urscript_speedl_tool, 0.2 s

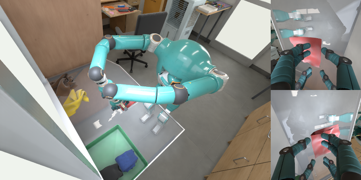R -64 685 494, 31 93 18, 76 -36 54, 28, tips 0 -23 145, 12 22 146, -12 22 147. L 0 686 420, 23 93 28, -74 35 -57, 28, tips 0 23 145, 12 -22 147, -12 -22 146. Base. Camera 1574, 9 78 62, 99 -12 0

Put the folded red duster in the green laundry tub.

speedl(in_tool([0.068, 0.014, -0.071, 0.21, 0.00, 0.19]), a=5) # right
rq_move(197) # right
set_thumb([0.000, 0.000, 0.000]) # right
set_index([0.000, 0.000, 0.000]) # right
set_middle([0.000, 0.000, 0.000]) # right
speedl(in_tool([0.001, -0.015, -0.049, -0.25, 0.05, 0.02]), a=5) # left
rq_move(198) # left
set_thumb([0.000, 0.000, 0.000]) # left
set_index([0.000, 0.000, 0.000]) # left
set_middle([0.000, 0.000, 0.000]) # left
set_base([0.000, 0.000, 0.00])
